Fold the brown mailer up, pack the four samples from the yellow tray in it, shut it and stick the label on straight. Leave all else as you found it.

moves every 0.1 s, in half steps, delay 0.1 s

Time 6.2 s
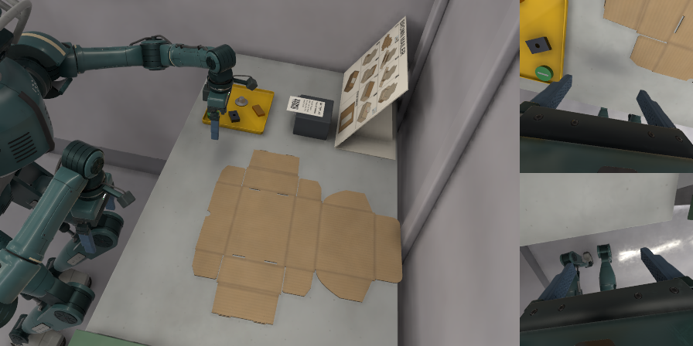C546 R431722412500600500485500401110e396700354 L491727512499600501485501401110e442702558

hold
R500498500 L500498500
R500490500e500490500 L500490500e500490500
R500480500e500480500 L500480500e500480500
R500472500e500470500 L500470500e500470500
R500464500e500464500 L500464500e500464500
R500454500e502458502 L500456500e500458498
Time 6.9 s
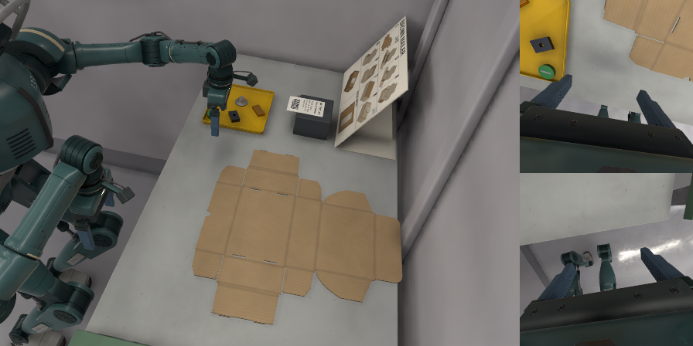C546 R431717412500600500485500401110e396693354 L492721512499600501485501401110e442696558

R500448500e502454502 L500448500e502452498
R500454500e502458500 L500452500e500456498
R500456500e500458500 L500458500e500458498
R500458500e500456500 L500460500e500458500
R500460500e500458500 L500460500e500460500
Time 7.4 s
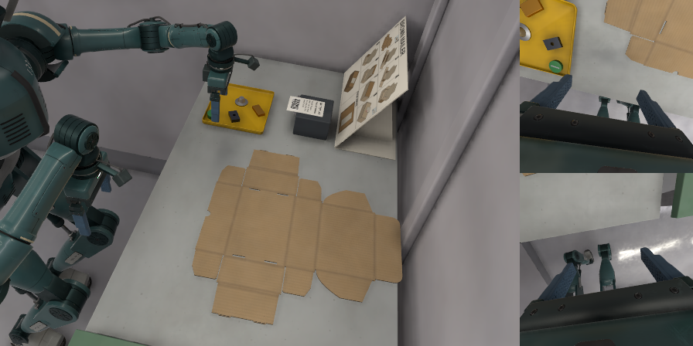C546 R431704412500600500485500401110e396681354 L492708512499600501485501401110e442684558

R500464500e500464500 L500464500e500462500
R500460500e500460500 L500460500e500460500
R500460500e500458500 L500458500e500458500
R500462500e500460500 L500460500e500460500
R500464500e500464500 L500466500e500464500
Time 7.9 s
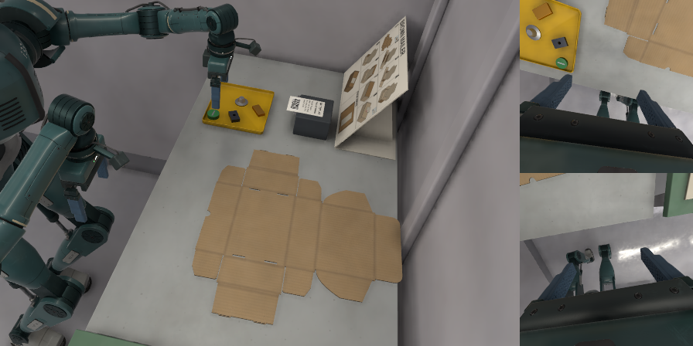C546 R431693412500600500485500401110e396670354 L491697512499600501485501401110e442673558

R500460500e500460500 L500462500e500462500
R500460500e500460500 L500460500e500460500
R500460500e500460500 L500460500e500460500
R500460500e500460500 L500460500e500460500
R500462500e500462500 L500462500e500462500
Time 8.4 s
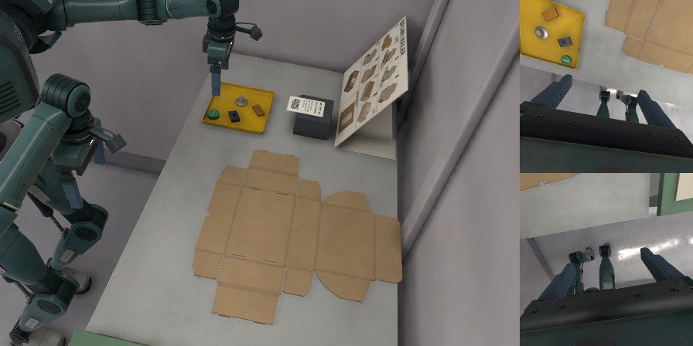C546 R431682412500600500485500401110e396659354 L492687512499600501485501401110e442662558

R500464500e500464500 L500462500e500462500
R500464500e500464500 L500464500e500462500
R500458500e500458500 L500460500e500458500
R500456500e500454500 L500456500e500456500
R500460500e500458500 L500458500e500458500
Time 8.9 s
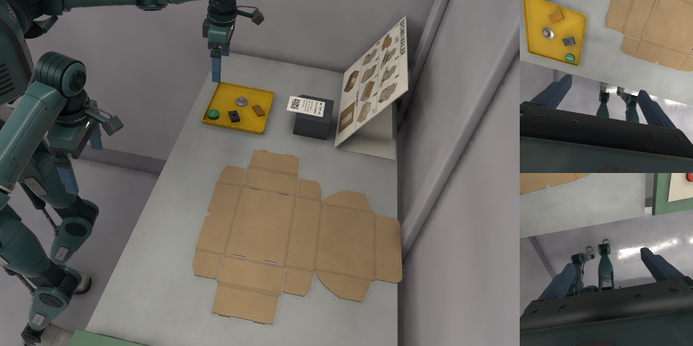C546 R431671412500600500485500401110e396648354 L492676512499600501485501401110e442651558

R500464500e500462500 L500464500e500462500
R500468500e498464500 L500470500e498466502
R500476500e498470498 L500476500e498472502
R500486500e498482498 L500486500e498484502
L500494500
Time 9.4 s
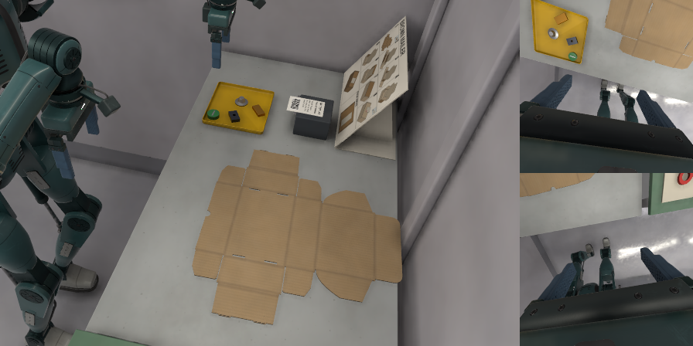C546 R431663412500600500485500401110e396640354 L491667512499600501485501401110e442643558

hold
L500498500
hold
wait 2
R500500504502502500500
R498502510504504502500
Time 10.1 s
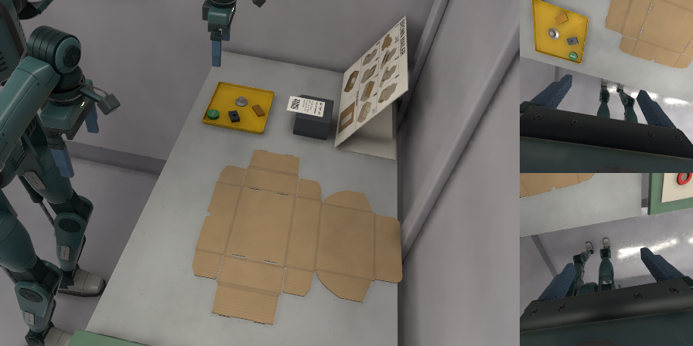C546 R431662412500600500485500401110e396640354 L491667512499600501485501401110e442643558

R494504516508506502500
R495508522514510504500
R493508530518514506500e494506496
R489508538522518507500e494500498
R487508546526522511500e494506498
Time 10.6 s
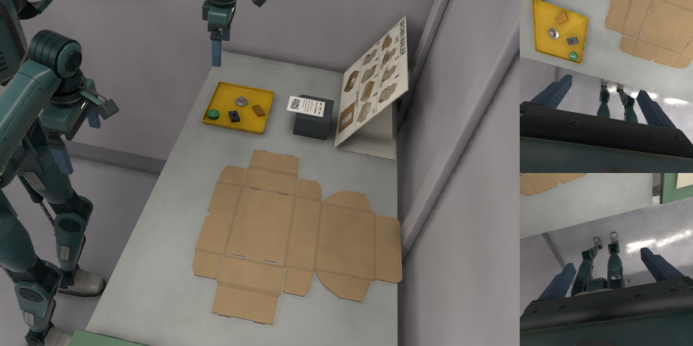C546 R429664418497599512475511404110e395641353 L492667512499600501485501401110e442643558

R485506552530526515500e492512496
R482502560532530517500e492512496
R480496565535534523500e492514496
R480488569539536529500e490514496
R480480571541542535500e484514490
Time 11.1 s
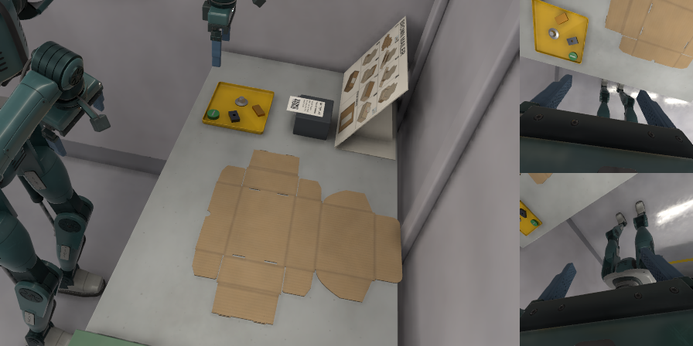C546 R424665434488590543446530421110e393645352 L491667512499600501485501401110e442642558

R480474571543546543500e482514490
R484464570543548551500e484518492
R490452568546550559500e484518494
R500444560546552567500e482518494
R509438552546552575500e480518493
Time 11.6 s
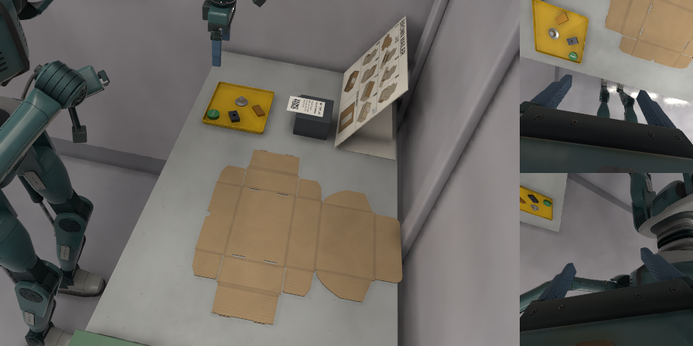C546 R420655454482556581407517467110e389649350 L492667512499600501485501401110e442643558

R521434543548552581500e482518496
R535434533548550585500e482516494
R551436521548546583500e486514496
R564442508548544579500e488514498
R574452500546542571500e494512500
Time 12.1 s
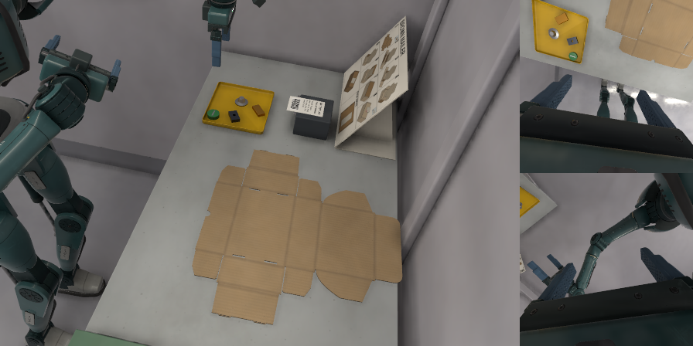C546 R430637463502506600415447505110e385653349 L491667512499600501485501401110e442643558

R582462492546544563500e498510502
R588474484543544557500e502510504
R587488476541544555500
R589498466542544559500
R589510458544542563500
